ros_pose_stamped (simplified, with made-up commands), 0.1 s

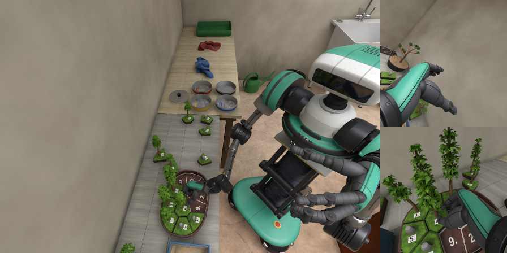R 624 -163 82, 66 10 -74, 15 -99 -1, 10, tips 15 30 125, 15 64 126, 7 45 64, -10 42 57, -22 41 51. L 524 131 681, 61 -79 -2, -79 -60 -13, 96, tips 15 12 123, 21 -106 124, 4 -106 125, -13 -107 122, -28 -104 102. Base. Camera 763 171 1001, -34 -58 -74, -83 56 -5
right_pose: {position: {x: 0.6245, y: -0.1626, z: 0.0821}, orientation: {x: -0.931, y: -0.068, z: -0.356, w: 0.029}}
right_gripper: {position: 0.0098}
right_thumb: {thumb_x: 0.0150, thumb_y: 0.0298, thumb_z: 0.1246}
right_index: {index_x: 0.0151, index_y: 0.0642, index_z: 0.1257}
right_middle: {middle_x: 0.0067, middle_y: 0.0449, middle_z: 0.0639}
right_ring: {ring_x: -0.0100, ring_y: 0.0418, ring_z: 0.0566}
right_little: {little_x: -0.0221, little_y: 0.0412, little_z: 0.0515}
left_pose: {position: {x: 0.5244, y: 0.1309, z: 0.6810}, orientation: {x: 0.619, y: -0.358, z: 0.646, w: 0.266}}
left_gripper: {position: 0.0960}
left_thumb: {thumb_x: 0.0151, thumb_y: 0.0120, thumb_z: 0.1231}
left_index: {index_x: 0.0211, index_y: -0.1056, index_z: 0.1242}
left_middle: {middle_x: 0.0040, middle_y: -0.1062, middle_z: 0.1253}
left_ring: {ring_x: -0.0126, ring_y: -0.1069, ring_z: 0.1215}
left_little: {little_x: -0.0281, little_y: -0.1044, little_z: 0.1022}
base: {forward: 0.0000, left: 0.0000, turn_left: 0.000}

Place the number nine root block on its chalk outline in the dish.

right_pose: {position: {x: 0.5964, y: -0.1731, z: 0.0901}, orientation: {x: -0.933, y: -0.060, z: -0.355, w: 0.024}}
right_gripper: {position: 0.0129}
right_thumb: {thumb_x: 0.0150, thumb_y: 0.0255, thumb_z: 0.1246}
right_index: {index_x: 0.0149, index_y: 0.0670, index_z: 0.1257}
right_middle: {middle_x: 0.0067, middle_y: 0.0428, middle_z: 0.0692}
right_ring: {ring_x: -0.0100, ring_y: 0.0408, ring_z: 0.0628}
right_little: {little_x: -0.0215, little_y: 0.0402, little_z: 0.0554}
left_pose: {position: {x: 0.5239, y: 0.1305, z: 0.6812}, orientation: {x: 0.619, y: -0.358, z: 0.646, w: 0.266}}
base: {forward: 0.0000, left: 0.0001, turn_left: 0.000}
